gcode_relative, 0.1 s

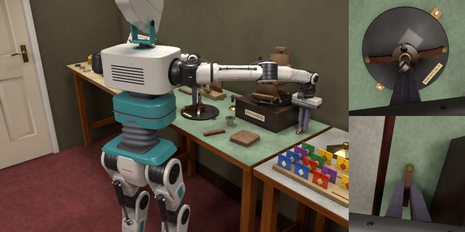R 455 -648 22, 0 0 -100, 35 94 0, 13. L 452 -54 60, 0 -1 -100, -93 -36 0, 0. Base. Camera -1134 -848 753, 79 46 -40, 49 -87 -4

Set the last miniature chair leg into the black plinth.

T1 G91 G1 X0.0 Y0.1 Z7.7 A0.0 B0.0 C0.0 S0.2
T2 G91 G1 X0.9 Y-0.3 Z8.6 A0.0 B0.0 C0.0 S0.2
